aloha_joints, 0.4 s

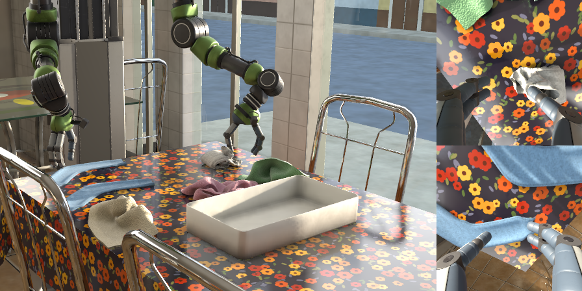R joints 18 -15 93 21 -111 32, 291 -250 851, 2 0 -100, 67 -75 2, 59, tips 0 -39 145, 12 38 147, -12 38 147. L joints 24 9 63 30 -105 43, 425 306 832, -2 -7 -100, -38 -92 7, 62, tips 0 40 145, 12 -39 147, -12 -39 147. Torso joints 813. Base. Camera 2038 -905 1391, -79 55 -26, 56 83 2
[0.415, 0.157, 1.104, 0.526, -1.829, 0.753, 0.49, 0.000, 0.040, 0.145, 0.012, -0.039, 0.147, -0.012, -0.039, 0.147, 0.314, -0.267, 1.630, 0.359, -1.942, 0.552, 0.47, 0.000, -0.039, 0.145, 0.012, 0.038, 0.147, -0.012, 0.038, 0.147, 0.813, 0.000, 0.000, 0.000]

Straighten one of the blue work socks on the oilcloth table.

[0.394, 0.100, 1.235, 0.522, -1.845, 0.815, 0.50, 0.000, 0.041, 0.145, 0.012, -0.039, 0.146, -0.012, -0.040, 0.146, 0.314, -0.267, 1.630, 0.360, -1.942, 0.552, 0.47, 0.000, -0.039, 0.145, 0.012, 0.038, 0.147, -0.012, 0.038, 0.147, 0.813, 0.000, 0.000, 0.000]
